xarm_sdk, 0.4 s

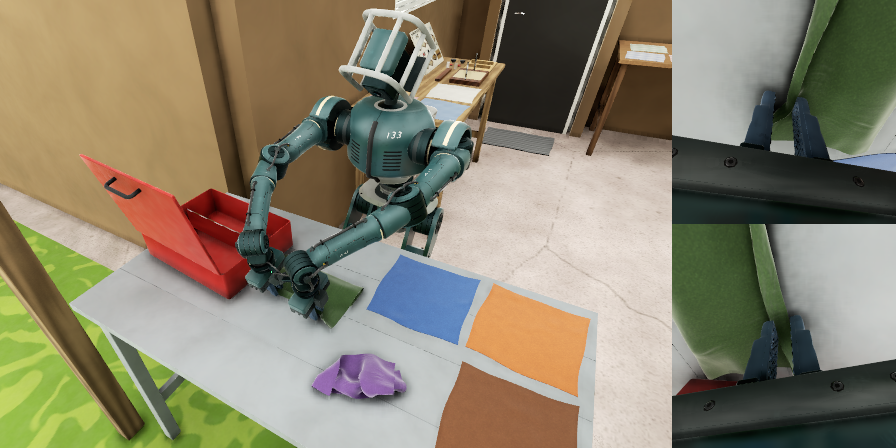R 566 -63 25, -24 0 -97, 97 2 -24, 14. L 572 80 23, -24 -2 -97, -97 -2 24, 19. Base. Camera 1110 515 833, -66 -45 -60, -55 84 -2
right.set_servo_cartesian([565.9, -62.6, 25.1, -165.9, -0.4, 91.0])
right.set_gripper_position(111)
left.set_servo_cartesian([572.3, 80.5, 22.9, 166.0, -0.7, -88.8])
left.set_gripper_position(147)
base.move(0.0, 0.0, 0.0)

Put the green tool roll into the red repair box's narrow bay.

right.set_servo_cartesian([571.2, -61.8, 45.6, -169.3, -0.4, 91.0])
right.set_gripper_position(240)
left.set_servo_cartesian([577.4, 80.7, 43.9, 169.7, -0.8, -88.9])
left.set_gripper_position(237)
base.move(0.0, -0.1, 0.0)
